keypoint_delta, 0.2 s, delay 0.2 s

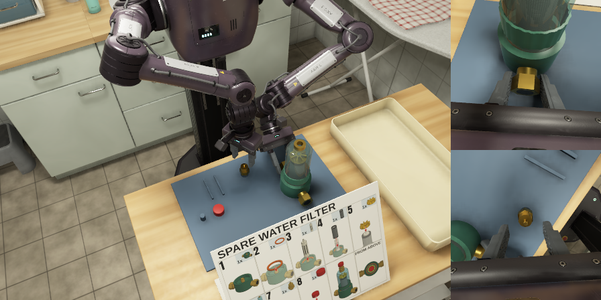R -11 953 731, 0 100 0, -80 0 59, 51. L 122 1017 735, 30 64 -70, -92 0 -39, 40. Base. Camera 1046, -5 78 63, 100 7 0

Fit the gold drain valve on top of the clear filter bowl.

R502538500 L499500500508499502492499496 B500500500
